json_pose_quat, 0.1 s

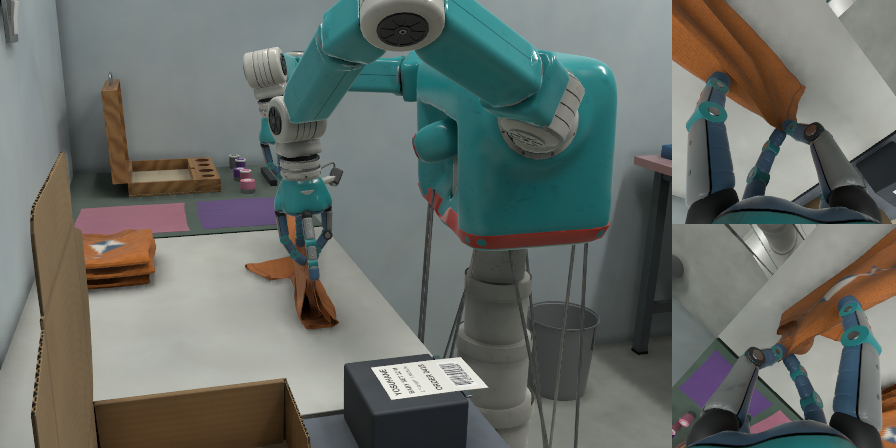R 387 -128 164, -21 -3 -98, 96 18 -21, 0, tips 0 -6 124, 76 0 122, 0 8 123, -83 0 119. L 378 214 115, -5 -1 -100, -100 -8 6, 0, tips 0 7 124, 76 0 122, 0 -6 124, -75 0 122. Base. Camera 443 1283 484, -10 -95 -28, -99 10 0
{"right": {"position": [0.387, -0.128, 0.164], "rotation": [0.070, -0.636, -0.764, 0.079], "gripper": 0.000, "thumb": [0.000, -0.006, 0.124], "index": [0.076, 0.000, 0.122], "middle": [0.000, 0.008, 0.123], "ring": [-0.083, 0.000, 0.119]}, "left": {"position": [0.378, 0.214, 0.115], "rotation": [0.022, 0.734, -0.679, -0.017], "gripper": 0.000, "thumb": [0.000, 0.007, 0.124], "index": [0.076, 0.000, 0.122], "middle": [0.000, -0.006, 0.124], "ring": [-0.075, 0.000, 0.122]}, "base": [0.000, 0.000, 0.000]}

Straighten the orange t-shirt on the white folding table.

{"right": {"position": [0.399, -0.127, 0.159], "rotation": [0.075, -0.629, -0.770, 0.079], "thumb": [0.000, 0.024, 0.099], "middle": [0.000, -0.029, 0.088], "ring": [-0.085, 0.000, 0.117]}, "left": {"position": [0.382, 0.214, 0.112], "rotation": [0.028, 0.736, -0.676, -0.024], "thumb": [0.000, -0.024, 0.100], "index": [0.075, 0.000, 0.122], "middle": [0.000, 0.033, 0.086]}}
